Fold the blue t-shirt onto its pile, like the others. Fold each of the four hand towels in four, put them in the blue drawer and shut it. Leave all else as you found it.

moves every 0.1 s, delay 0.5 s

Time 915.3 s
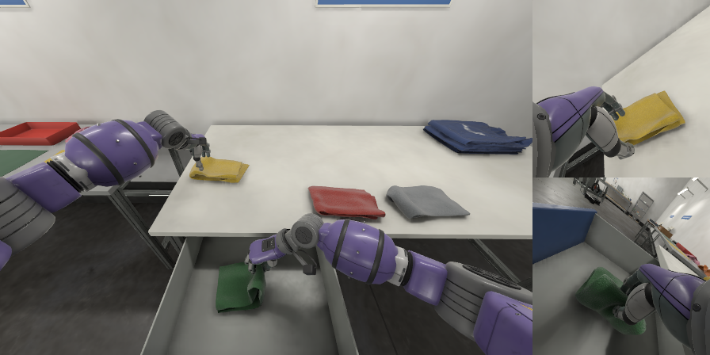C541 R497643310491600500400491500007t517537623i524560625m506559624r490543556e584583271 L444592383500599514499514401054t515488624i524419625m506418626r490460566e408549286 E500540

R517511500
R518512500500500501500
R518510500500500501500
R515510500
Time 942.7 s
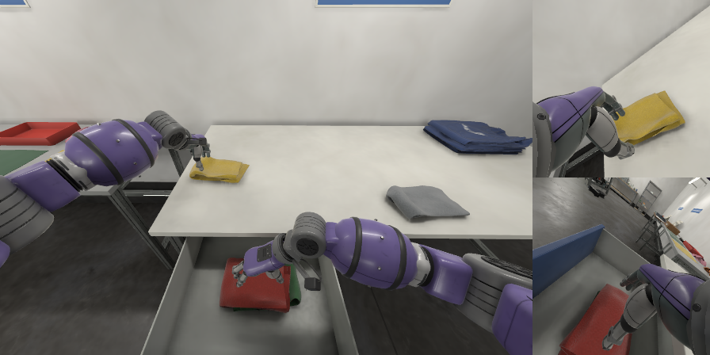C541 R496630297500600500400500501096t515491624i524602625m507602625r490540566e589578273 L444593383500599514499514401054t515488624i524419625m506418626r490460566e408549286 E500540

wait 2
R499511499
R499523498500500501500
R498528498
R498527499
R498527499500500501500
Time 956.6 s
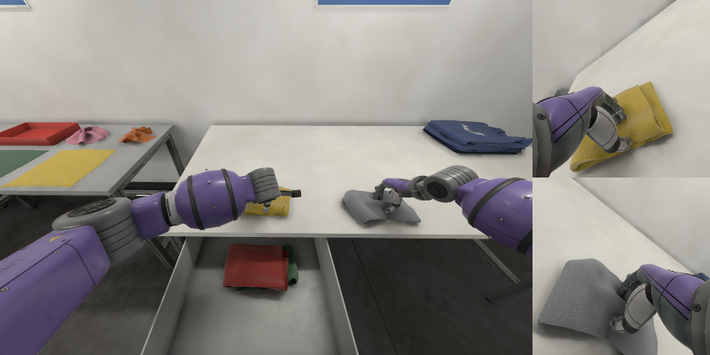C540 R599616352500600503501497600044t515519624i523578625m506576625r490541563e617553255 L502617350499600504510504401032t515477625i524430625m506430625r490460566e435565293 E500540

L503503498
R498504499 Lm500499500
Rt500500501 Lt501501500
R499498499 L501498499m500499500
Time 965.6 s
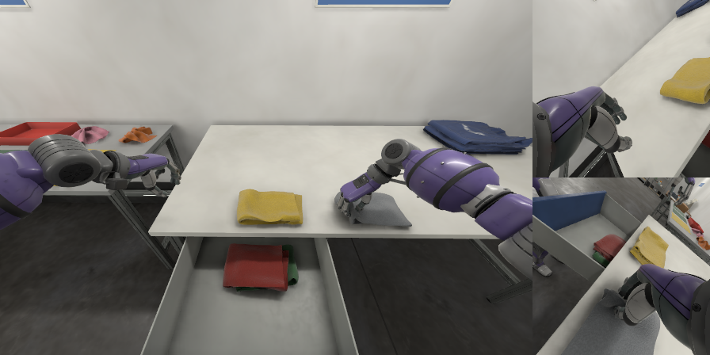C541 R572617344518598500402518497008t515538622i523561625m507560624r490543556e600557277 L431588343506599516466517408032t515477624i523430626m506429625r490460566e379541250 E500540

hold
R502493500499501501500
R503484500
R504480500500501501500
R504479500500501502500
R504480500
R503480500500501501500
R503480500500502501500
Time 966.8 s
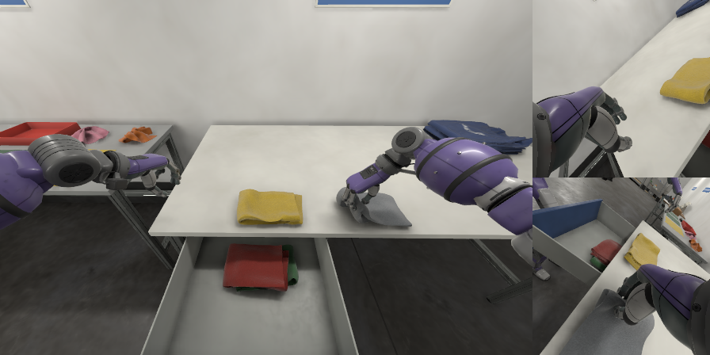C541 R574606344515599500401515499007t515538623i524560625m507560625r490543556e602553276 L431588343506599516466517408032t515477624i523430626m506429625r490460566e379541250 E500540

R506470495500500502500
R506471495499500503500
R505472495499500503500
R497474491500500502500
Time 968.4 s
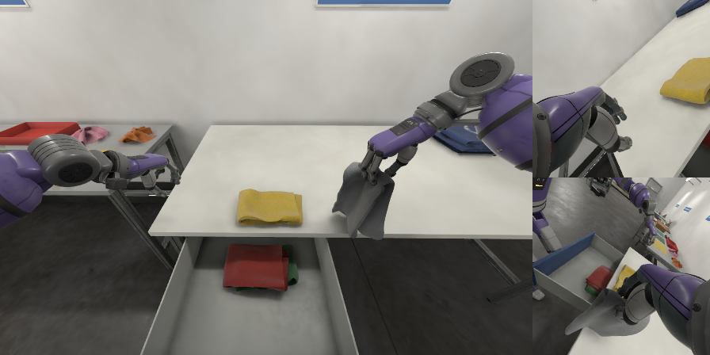C541 R566568330505600499400505500007t515538623i524560625m507561625r490543556e612541268 L431587343506599516466517408032t515477624i523430626m506429625r490460566e379541250 E500540

hold
hold
hold
hold
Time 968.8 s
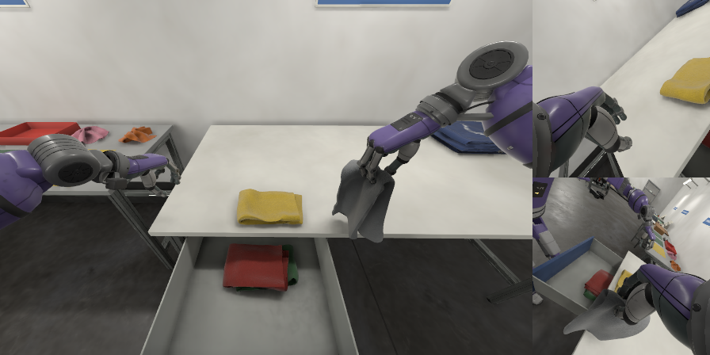C541 R564565327503600499400503501007t515538623i524560625m507561625r490543556e613540267 L431587343506599516466517407032t515477624i523430626m506429625r490460566e379541250 E500540

hold
hold
hold
hold
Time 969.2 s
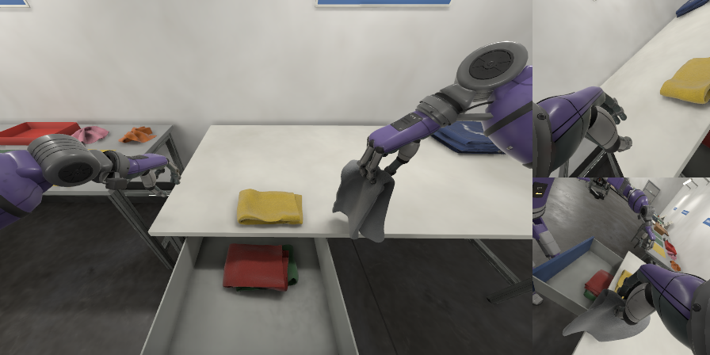C541 R564565327503600499400503500007t515538623i524560625m507561625r490543556e613540267 L431587343506599516466517407032t515477624i523430626m506429625r490460566e379541250 E500540

hold
hold
hold
hold
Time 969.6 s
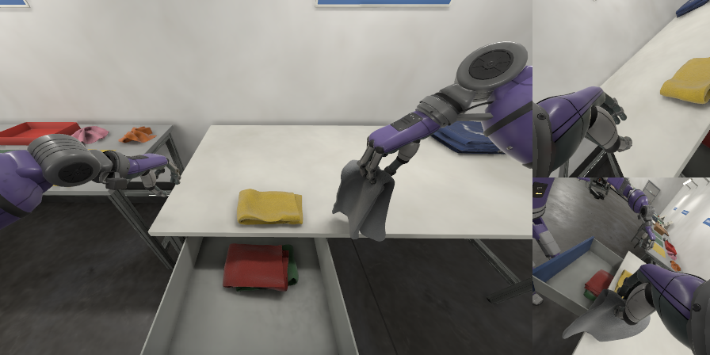C541 R564565327503600499400503500007t515538623i524560625m507561625r490543556e613540267 L431587343506599516466517407032t515477624i523430626m506429625r490460566e379541250 E500540

hold
hold
hold
hold
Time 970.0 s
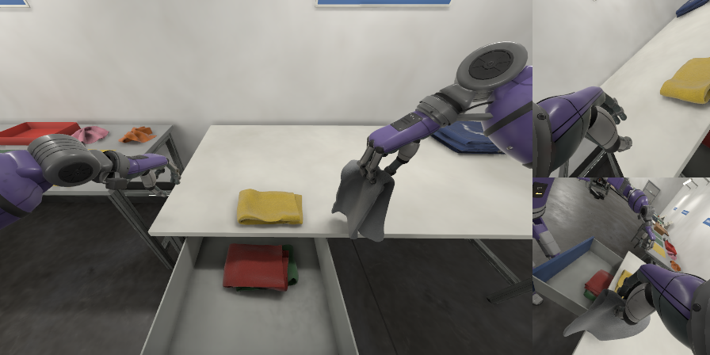C541 R564565327503600499400503500007t515538623i524560625m507561625r490543556e613540267 L431587343506599516466517407032t515477624i523430626m506429625r490460566e379541250 E500540

hold
hold
hold
hold
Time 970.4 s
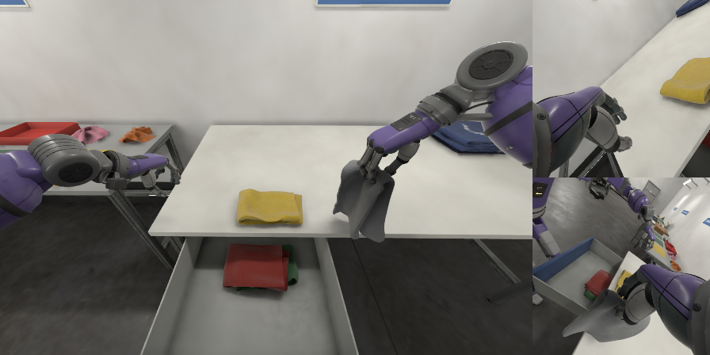C541 R564565327503600499400503500007t515538623i524560625m507561625r490543556e613540267 L431587343506599516466517407032t515477624i523430626m506429625r490460566e379541250 E500540

hold
hold
hold
hold
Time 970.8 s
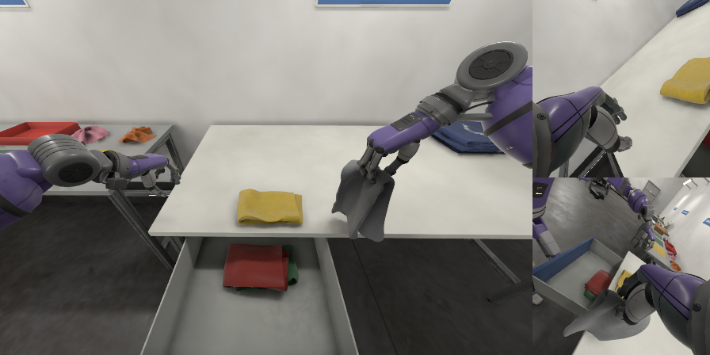C541 R564565327503600499400503500007t515538623i524560625m507561625r490543556e613540267 L431587343506599516466517407032t515477624i523430626m506429625r490460566e379541250 E500540

hold
hold
R492500492
R484500485
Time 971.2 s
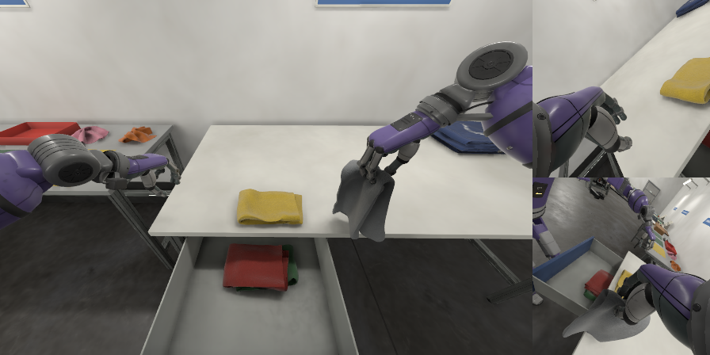C541 R564565327503600499400503500007t515538623i524560625m507561625r490543556e613540267 L431587343506599516466517407032t515477624i523430626m506429625r490460566e379541250 E500540

R481499481
R482499481
R481500481
R481500482
R481499482
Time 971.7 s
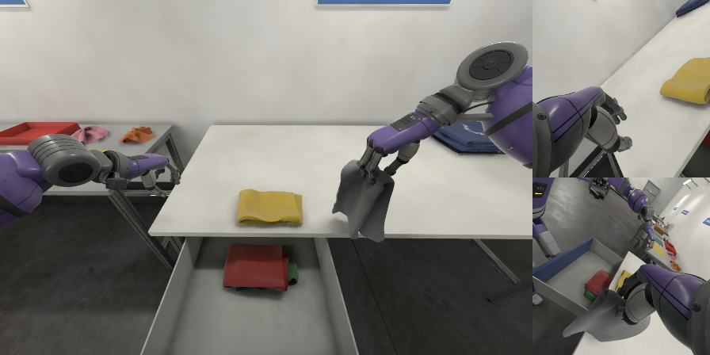C541 R562565325504600499400504500007t515538623i524560625m507561625r490543556e613540266 L431587343506599516466517407032t515477624i523430626m506429625r490460566e379541250 E500540

R482499481
R482500481
R482501481e502497497
R482507480
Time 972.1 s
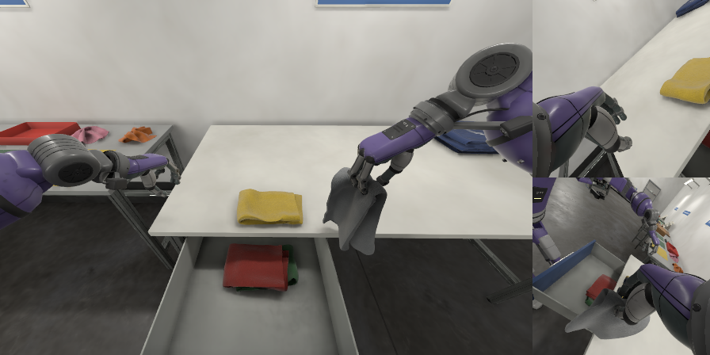C541 R553565317504600500400504501007t515538623i524560625m507561625r490543556e615541264 L431587343506599516466517408032t515477624i523430626m506429625r490460566e379541250 E500540

R482513479
R482517477
R483517476
R483517477
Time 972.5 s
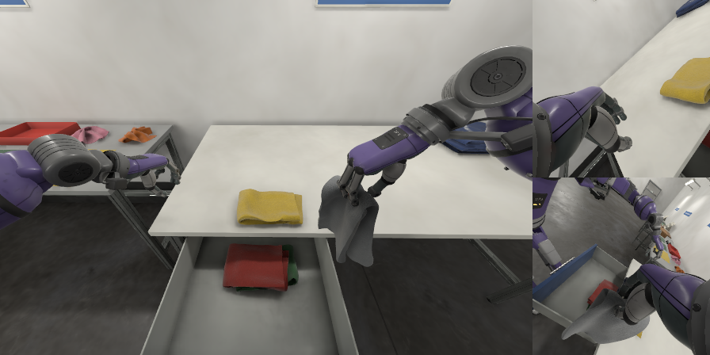C541 R545565309504600500400504501007t515538623i524560625m507561625r490543556e616540263 L431587343506599516466517407032t515477624i523430626m506429625r490460566e379541250 E500540

R483518478
R489521481
R496523485500501501500
R498524486
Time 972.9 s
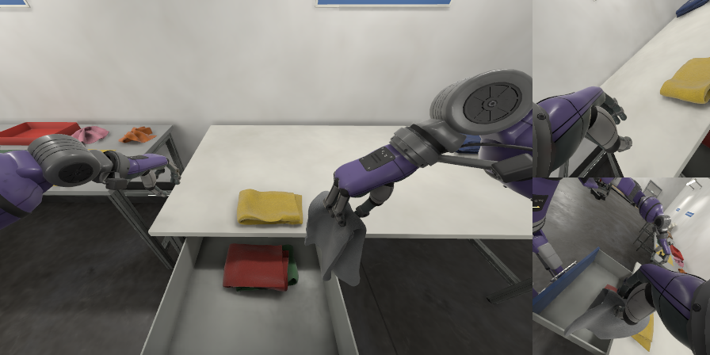C541 R538570299504600500400504501007t515538623i524560625m507561625r490543556e617542260 L431587343506599516466517407032t515477624i523430626m506429625r490460566e379541250 E500540

R499524486500501500500
R499524487500501500500
R498524487500502500500 L500500500
R498524487
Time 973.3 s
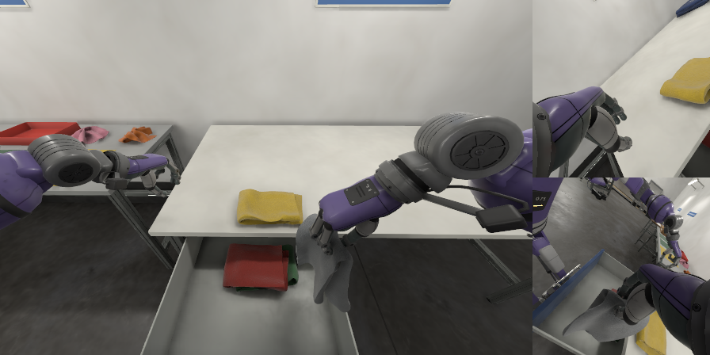C541 R532579291504600499400504501007t515538623i524560625m507561625r490543556e618545258 L431587343506599516466517407032t515477624i523430626m506429625r490460566e379541250 E500540

R499524487500501500500
R498524489500501500500e501504494
R497522492500501499500
R496522493500502498500
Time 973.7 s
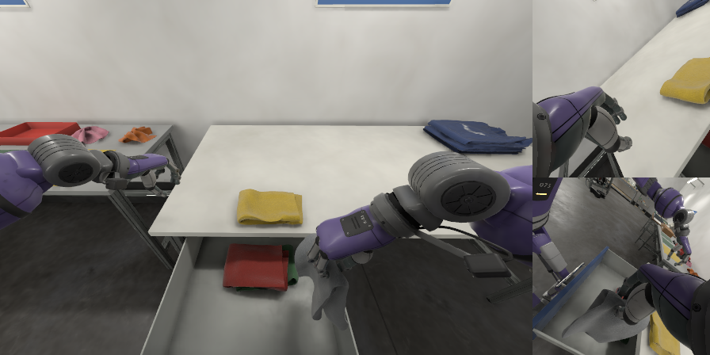C541 R532589285503600499400503503007t515538623i524560625m507561625r490543556e619548253 L431587343506599516466517408032t515477624i523430626m506429625r490460566e379541250 E500540

R496522493
R497522494500501499500
R496522494500502498500
R487520495500501497500
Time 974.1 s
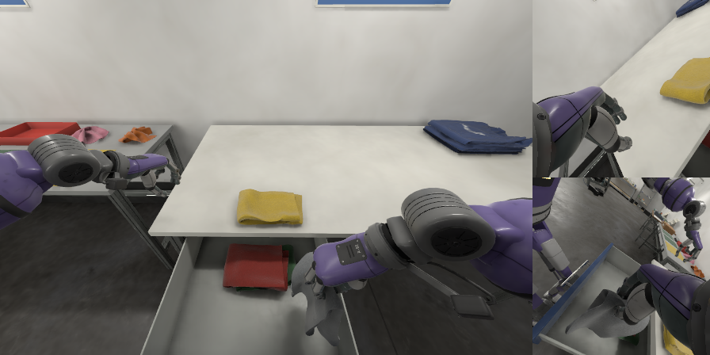C540 R531600280504600499400504505007t515538623i524560625m507561625r490543556e620550251 L431587343506599516466517408032t515477624i523430626m506429625r490460566e379541250 E500540

R479519496500500496500
R474518497500500496500
R474518497500500495500
R474518497500500495500
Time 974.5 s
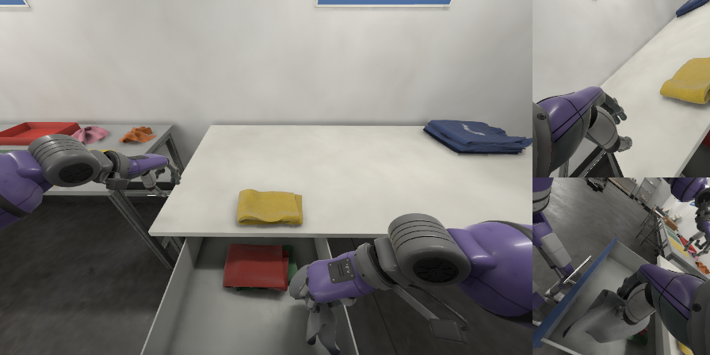C541 R529610277506600499400506507007t515538623i524560625m507561625r490543556e618555251 L431587343506599516466517407032t515477624i523430626m506429625r490460566e379541250 E500540

R474518497500500495500e471523521
R473518497500499496500e470521519
R473517498500499496500e469520517
R474517498500499495500
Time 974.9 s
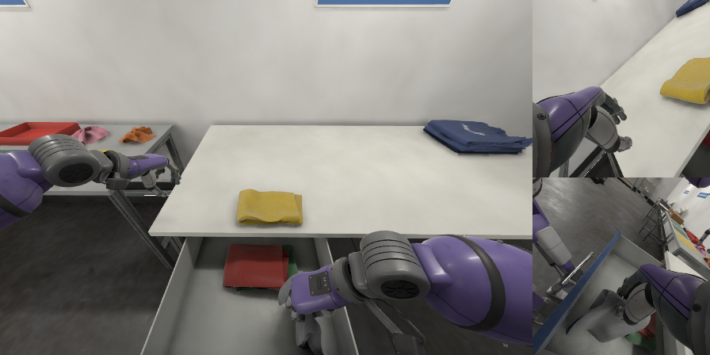C541 R521618276512599498401512507007t515538623i524560625m507560625r490543556e609566260 L431587343505599516466517407032t515477624i523430626m506429625r490460566e379541250 E500540

R474517498500498495500
R474517499500498496500
R474517498500498496500
R475517498501499496500m499490496
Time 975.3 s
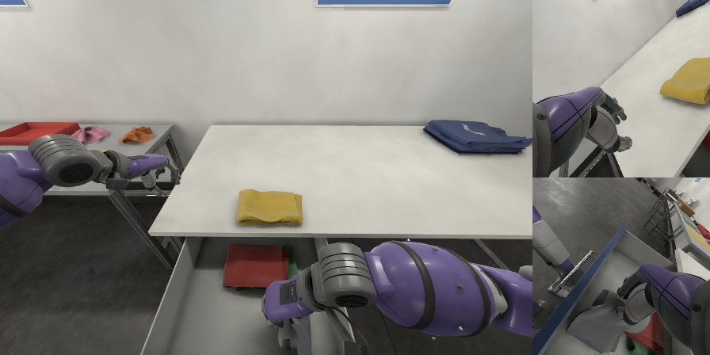C541 R510626275519598498402519506007t515537623i524559625m507560625r490543556e596576268 L431587343505599516466517407032t515477624i523430626m506429625r490460566e379541250 E500540

R476516499501499495500i498490497
R476516500500498495500
R476516499500498496500
R476517499500498496500t502520492m499490496
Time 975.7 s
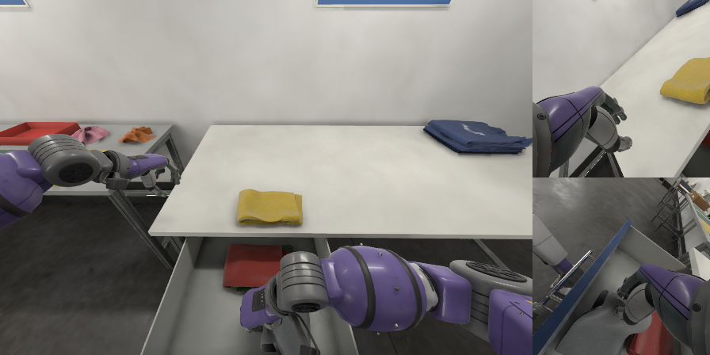C541 R499633274526597498404526504007t515537623i524559625m507560625r490543556e582583273 L431587343505599516466517407032t515477624i523430626m506429625r490460566e379541250 E500540

R476517499500499496500i498490496
R479514499500499496500
R482512499500500497500
R483511499501500497500
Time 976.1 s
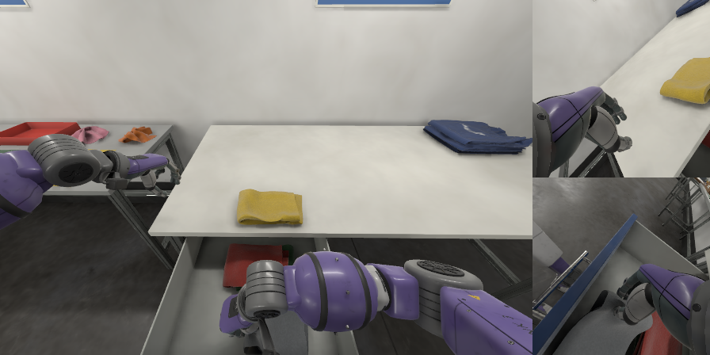C541 R490639274532595499405532502007t515537623i523559625m506559624r490543556e571587275 L431587343505599516466517407032t515477624i523430626m506429625r490460566e379541250 E500540

R483511499501500497500t503521492
R483511499500500497500
R483511499500500498500
R485510499500500498500
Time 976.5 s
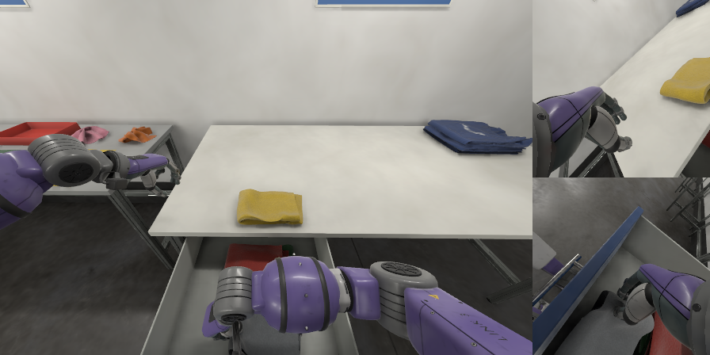C541 R479647273539592499408539500007t515536624i523558625m506558624r490543556e556590276 L431587343505599516466517407032t515477624i523430626m506429625r490460566e379541250 E500540

R488509500500500498500
R489508500500500498500e484498500
R490507500500500498500
R493504500
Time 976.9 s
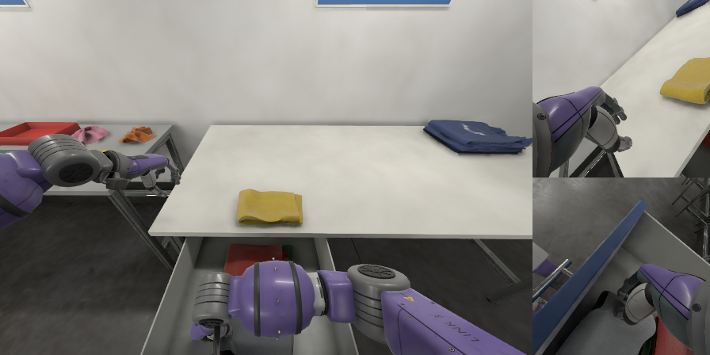C541 R472651273543590499410543500007t515536624i523558625m506558624r490543556e546591275 L431587343505599516466517407032t515477624i523430626m506429625r490460566e379541250 E500540

R498502500i499490497
R500501500501500500500
hold
Rm500490496
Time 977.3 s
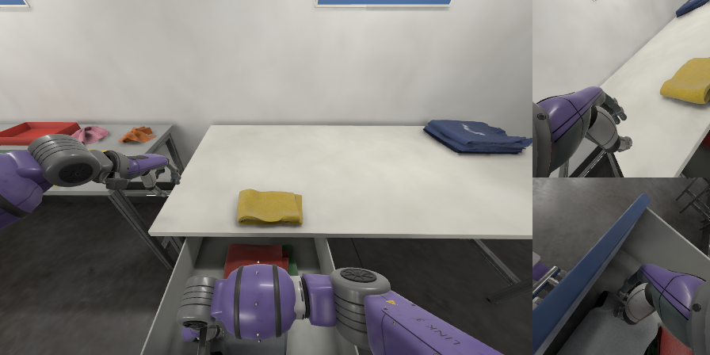C541 R468655273546589499411546500007t515536624i523558625m506558624r490543556e541591274 L431587343505599516466517407032t515477624i523430626m506429625r490460566e379541250 E500540

hold
R500500500500500501500t502518494i499493497m500492497 L497499499
R498499500500500502500t501514496i499494498m500494498 L492498497501500500500
R497499500500500503500t501512496i500495498m500495498r500499501 L489498496501500499500
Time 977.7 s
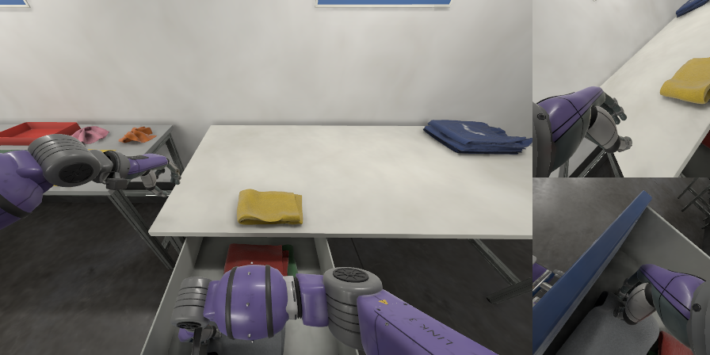C541 R466656273547588499412547501007t515536624i523557625m506558624r490543556e538591274 L431587343506599516466517407032t515477624i523430626m506429625r490460566e379541250 E500540

R497499500500500503500t501507498i500498499m500497499r500498505 L488498496501500499500
R497500500500500503500t500496500i500505500m500505500r500497507 L488498497
R496500501500500503500t500495500r500499505 L488497497501500500500
R496499501500500503500t500494500i500506500m499506500r500499506 L488497497
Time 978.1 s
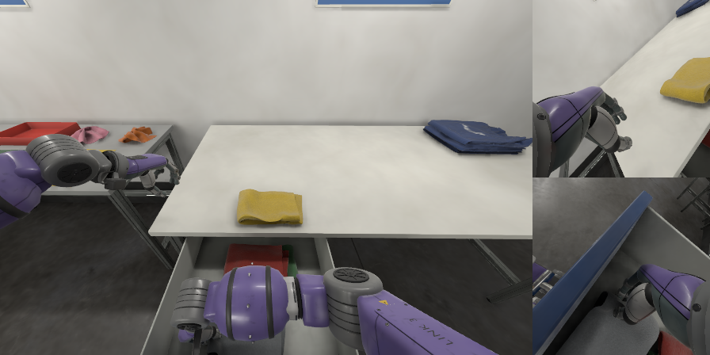C541 R466656273545589500411545501007t515535624i523558625m506558625r490543556e538591274 L430587343505598517466517408032t515477624i523430626m506429625r490460566e379541249 E500540

R497499500500500503500t500493500i500507500m500506500 L488498496501500499500
R497500500500500503500t500494500i500505500 L489498496502500499500
R497500500500500503500t500495500i500505500m500505500 L488497496
R497499500500500503500t500496500i500503500m500504500 L488498496501500500500
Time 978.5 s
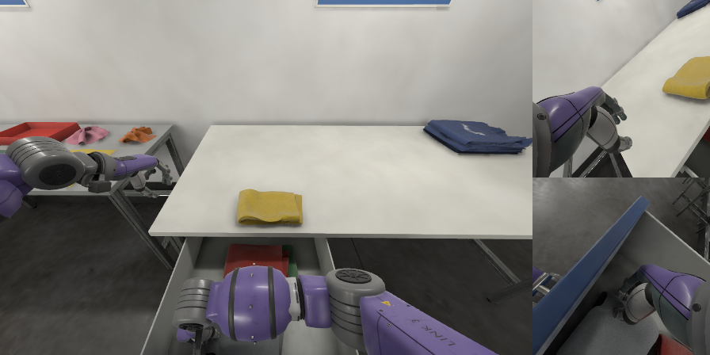C541 R464656273541591500409541501015t515532624i523562625m507562625r490541562e539592273 L425586341506598518466519408032t515477624i523430626m506429625r490460566e377539245 E500540

R497499500500500503500t500496500i500504500m500505500 L488498497
R497498500500500504500t500496500i500504500m500505500 L488498497501500499500
R496496500500500505500t500496500i500505500m500505500 L489498496
R495495500500500505500t500495500i500505500m500504500 L488498496501500500500
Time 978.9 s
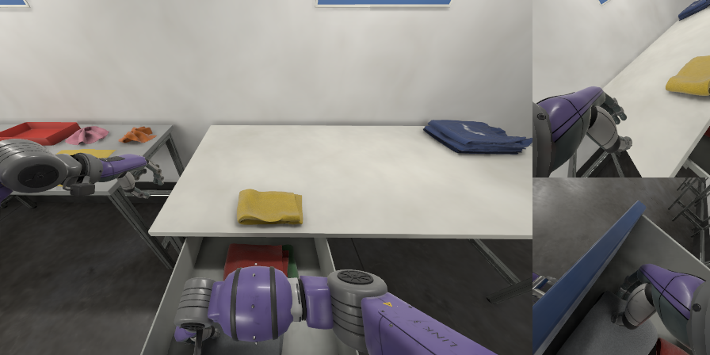C541 R462656273537593500407537501028t515525624i524569625m507568625r490540566e540592273 L420585340507598520466521408032t515477624i523430626m506429625r490460566e376538241 E500540

R496495500500500504500m500504500 L488497497501500500500
R496495500500500504500t500495500i500504500m500504500 L488497497501500500500
R496494500500500505500t500493500i500507500m500507500 L488498496501500499500
R498487502500500505500 L489498496501500499500
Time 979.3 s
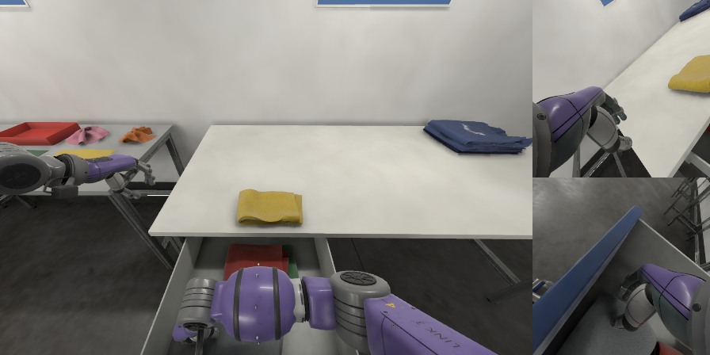C541 R461655273532595500405532501038t515520624i524574625m506574625r490540566e542593273 L415584338508597521466523409032t515477624i523430626m506429625r490460566e375536237 E500540

R502475504500500505500 L489498496501500500500
R504467506500500505500 L491498498501500500500
R505466507499500504500
R504465508499500504500 L499500500
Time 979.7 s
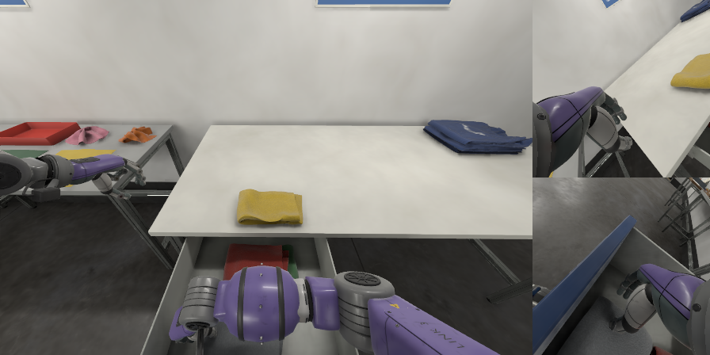C541 R459652273525597500403525501050t515515624i524579625m506580625r490540566e544593273 L410583337508597523466524409032t515477624i523430626m506429625r490460566e375535234 E500540

R505464508500500504500e510488512
R507467512500500504500e511486513
R510472519
R511474525500500502500
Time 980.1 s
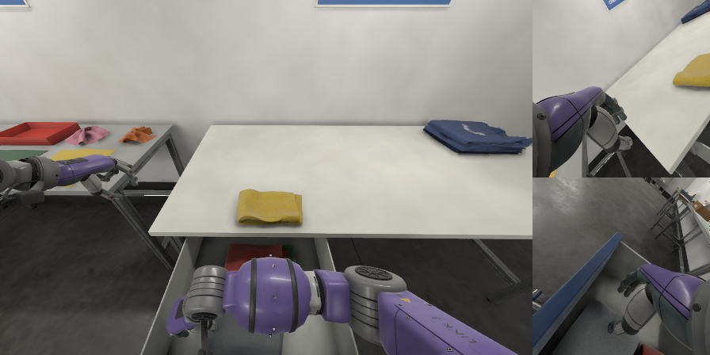C540 R460640275518598500402518501057t515511624i524583625m507583625r490540566e549590276 L406582336509597524467526409032t515477624i523430626m506429625r490460566e374534232 E500540

R512474527500500502500
R512475526
R512475526500500501500
R512475526500500502500
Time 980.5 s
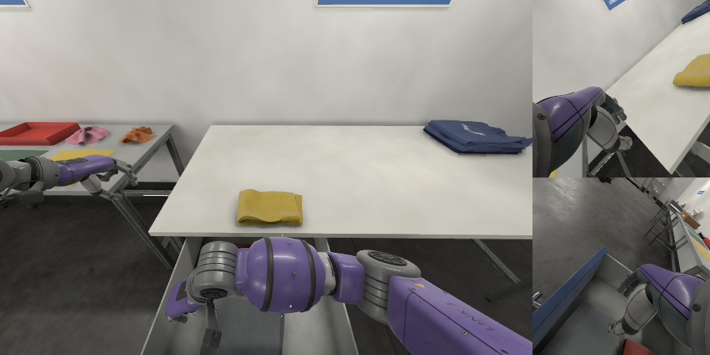C540 R462626280513599499401513501057t515511624i524583625m507583625r490540566e553585281 L406582336509597524467526409032t515477624i523430626m506429625r490460566e374534232 E500540

R512475526500500502500
R512474526500500502500
R512474526500500502500
R511480528
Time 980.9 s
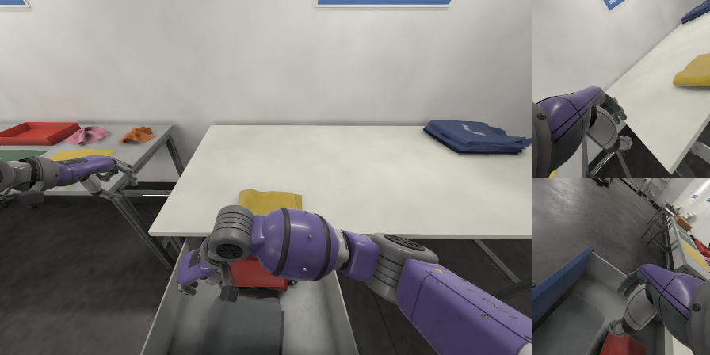C541 R467615292511599500401511501057t515511624i524583625m506583625r490540566e558579285 L406582336509597524467526409032t515477624i523430626m506429625r490460566e374534232 E500540

R511489532
R510495534500500499500
R509496535
R509496535500500499500
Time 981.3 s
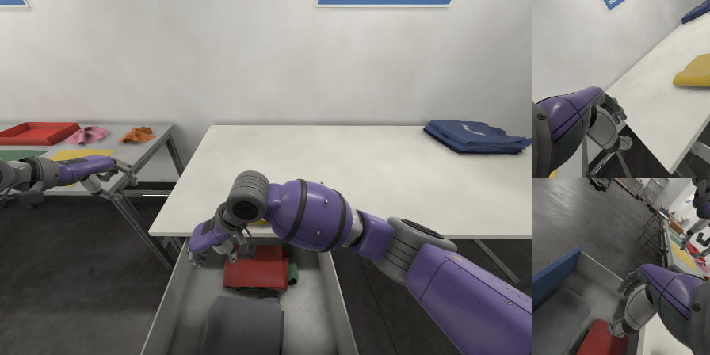C541 R472604303507600500400507500057t515511624i524583625m506583625r490540566e563573289 L406582336509597524467526409032t515477624i523430626m506429625r490460566e374534232 E500540

R509495535
R509495535500500499500
R509495535
R509496534501501498500
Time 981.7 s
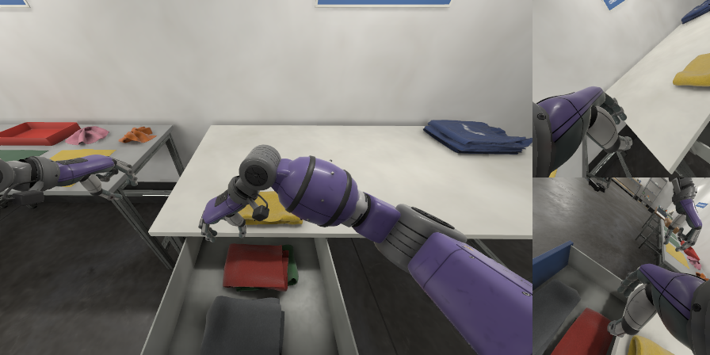C541 R477601317508600499400508500057t515511624i524583625m506583625r490540566e563568291 L406582336509597524467526409032t515477624i523430626m506429625r490460566e374534231 E500540

R509496535
R507497526
R503498512
hold
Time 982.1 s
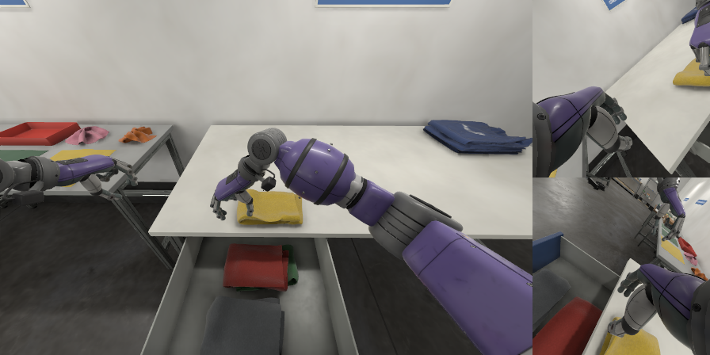C541 R481599332509600499400509500057t515511624i524583625m506583625r490540566e559563294 L406582336509597524467526409032t515477624i523430626m506429625r490460566e374534232 E500540

hold
R500501500
R498505505500500499500
R496509510500500497500
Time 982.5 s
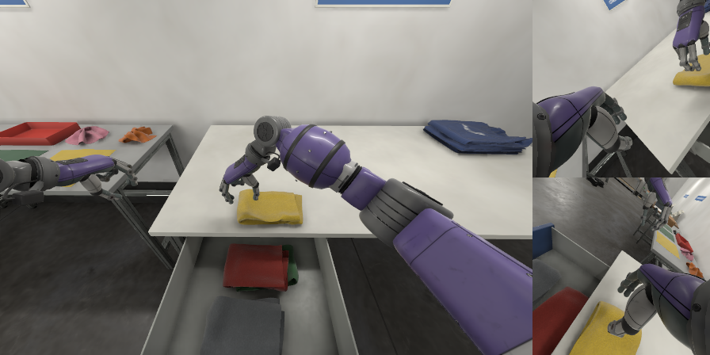C541 R484597342510599499401510501057t515511624i524583625m506583625r490540566e555559296 L406582336509597524467526409032t515477624i523430626m506429625r490460566e374534231 E500540

R494511512500499497500
R495511512500500497500
R495511512500500497500
R495511512500500497500
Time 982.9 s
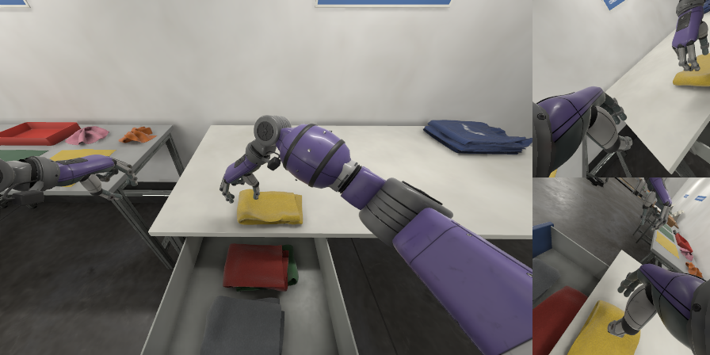C540 R484598343511599500401511501057t515511624i524583625m506583625r490540566e554559296 L406582336509597524467526409032t515477624i523430626m506429625r490460566e374534232 E500540

R497511507
R499511503
R500512500
R500511500
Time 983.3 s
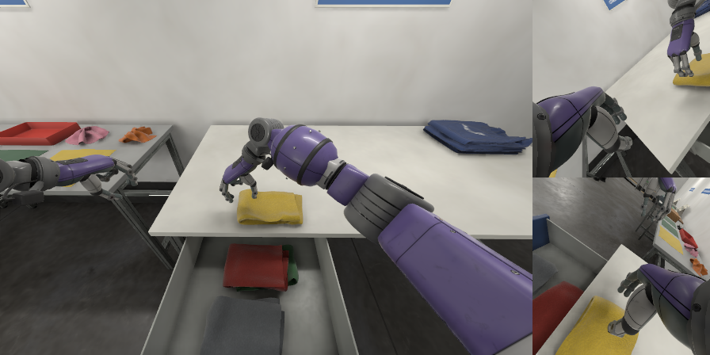C541 R482603349515599499401515500057t515511624i524583625m506583625r490540566e546557297 L406582336509597524467526409032t515477624i523430626m506429625r490460566e374534232 E500540

R500512500
R500512500
R500512500
R500511500
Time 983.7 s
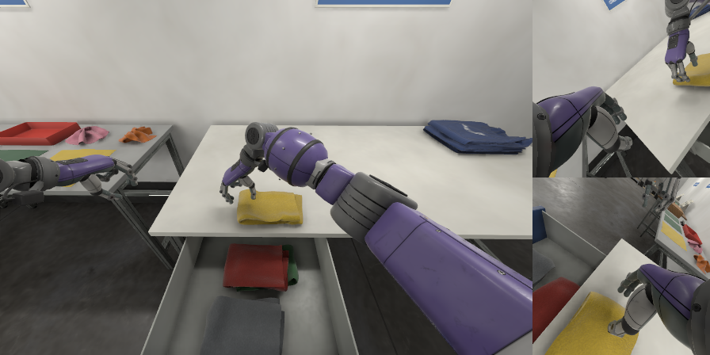C541 R481608350517599499401517500057t515511624i524583625m506583625r490540566e542557297 L406582336509597524467526409032t515477624i523430626m506429625r490460566e374534232 E500540

R500512500
R500511500
R500507500
hold
